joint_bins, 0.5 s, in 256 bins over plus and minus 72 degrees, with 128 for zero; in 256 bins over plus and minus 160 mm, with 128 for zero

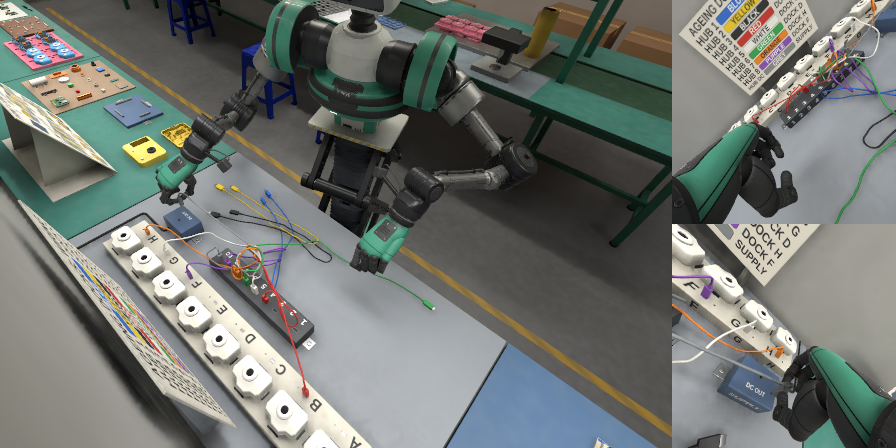R joints 21 31 -16 116 2 -93 36, 511 -295 86, 2 -20 -98, 94 -34 9, 1, tips 17 34 107, 19 55 110, 7 45 63, -10 43 55, -22 42 51. L joints 28 60 -21 118 59 -70 12, 486 251 127, 0 1 -100, -92 40 0, 10, tips 17 -29 106, 17 -65 108, 7 -43 74, -10 -41 65, -22 -39 59. Torso joints 274. Base. Camera 971 359 796, -62 -25 -74, -44 90 6

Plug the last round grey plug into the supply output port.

128 130 131 125 131 131 126 0 128 128 128 128 128 128 128 128 128 128 128 128 128 128 128 128 128 128 128 128 128 128 28 128 128 128 128 128 128 128 128 128 128 128 128 128 128 128 128 128 128 128
